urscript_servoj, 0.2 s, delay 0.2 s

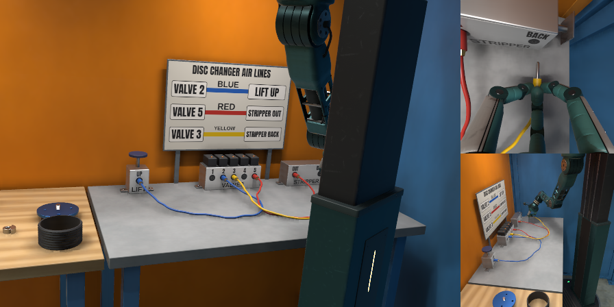R joints 87 29 67 43 -94 50, 213 -522 913, 21 -45 -87, -81 -58 10, 10, tips 0 -15 151, 12 7 152, 10 -6 134. Torso joints 773. Base. Camera -529 927 1356, 63 -74 -24, -74 -66 8
servoj([1.5130, 0.5068, 1.1751, 0.7549, -1.6423, 0.8693])
rq_move(237)
set_thumb([0.000, -0.015, 0.151])
set_index([0.012, 0.007, 0.152])
set_middle([0.010, -0.006, 0.134])
set_torso([0.773])
set_base([0.000, 0.000, 0.0000])

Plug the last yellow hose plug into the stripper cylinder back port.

servoj([1.4700, 0.5669, 1.0258, 0.7456, -1.5703, 0.8007])
rq_move(255)
set_thumb([0.000, -0.007, 0.147])
set_index([0.002, 0.001, 0.146])
set_middle([0.009, -0.006, 0.134])
set_base([0.000, 0.000, 0.0001])
